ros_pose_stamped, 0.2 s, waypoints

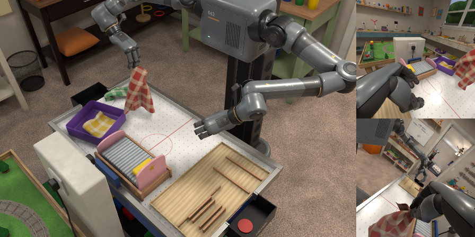R 474 -186 316, -1 13 -99, -2 99 13, 0, tips 16 37 125, 24 53 125, 6 53 127, -13 48 121. L 471 190 207, -18 -63 -75, -97 24 3, 35, tips 17 -21 124, 26 -73 125, 6 -72 125, -15 -73 121. Base. Camera 1137 750 1070, -50 -52 -69, -70 72 -4
right_pose: {position: {x: 0.4738, y: -0.1857, z: 0.3165}, orientation: {x: 0.011, y: -0.998, z: -0.063, w: 0.005}}
right_gripper: {position: 0.0000}
right_thumb: {thumb_x: 0.0162, thumb_y: 0.0372, thumb_z: 0.1246}
right_index: {index_x: 0.0240, index_y: 0.0526, index_z: 0.1251}
right_middle: {middle_x: 0.0056, middle_y: 0.0531, middle_z: 0.1270}
right_ring: {ring_x: -0.0126, ring_y: 0.0477, ring_z: 0.1212}
left_pose: {position: {x: 0.4707, y: 0.1900, z: 0.2072}, orientation: {x: 0.582, y: -0.733, z: 0.205, w: 0.287}}
left_gripper: {position: 0.0352}
left_thumb: {thumb_x: 0.0166, thumb_y: -0.0209, thumb_z: 0.1239}
left_index: {index_x: 0.0259, index_y: -0.0729, index_z: 0.1247}
left_middle: {middle_x: 0.0056, middle_y: -0.0724, middle_z: 0.1247}
left_ring: {ring_x: -0.0149, ring_y: -0.0727, ring_z: 0.1212}
base: {forward: 0.0000, left: 0.0000, turn_left: 0.000}

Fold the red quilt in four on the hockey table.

right_pose: {position: {x: 0.4768, y: -0.1736, z: 0.3282}, orientation: {x: -0.018, y: -0.997, z: -0.071, w: 0.001}}
right_gripper: {position: 0.0001}
right_thumb: {thumb_x: 0.0196, thumb_y: 0.0660, thumb_z: 0.1128}
right_index: {index_x: 0.0228, index_y: 0.0382, index_z: 0.1189}
right_middle: {middle_x: 0.0056, middle_y: 0.0412, middle_z: 0.1210}
right_ring: {ring_x: -0.0132, ring_y: 0.0481, ring_z: 0.1212}
left_pose: {position: {x: 0.4657, y: 0.1825, z: 0.2121}, orientation: {x: 0.581, y: -0.702, z: 0.256, w: 0.321}}
left_gripper: {position: 0.0353}
left_thumb: {thumb_x: 0.0167, thumb_y: -0.0209, thumb_z: 0.1238}
left_index: {index_x: 0.0263, index_y: -0.0729, index_z: 0.1247}
left_middle: {middle_x: 0.0056, middle_y: -0.0719, middle_z: 0.1246}
left_ring: {ring_x: -0.0144, ring_y: -0.0723, ring_z: 0.1211}
base: {forward: -0.0001, left: 0.0000, turn_left: 0.000}
